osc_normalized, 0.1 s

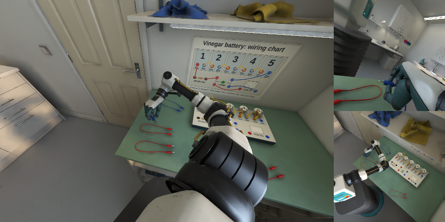R 361 -321 1008, -15 46 -87, 8 89 45, 2, tips 18 34 106, 19 56 108, 6 45 62, -10 43 56, -22 42 51. Base. Head -50 45. Camera 52 -69 1483, 44 -54 -72, -77 -64 1

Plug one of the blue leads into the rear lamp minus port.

[-0.001, -0.001, 0.005, 0.000, 0.000, 0.000, 1.00, 0.000, 0.000, 0.000, 0.000, 0.000, 0.000, 0.000, 0.000, 0.000, 0.000, 0.000, 0.000, 0.000, 0.000, 0.000, 0.000, 0.000, 0.000, 0.000, 0.000]
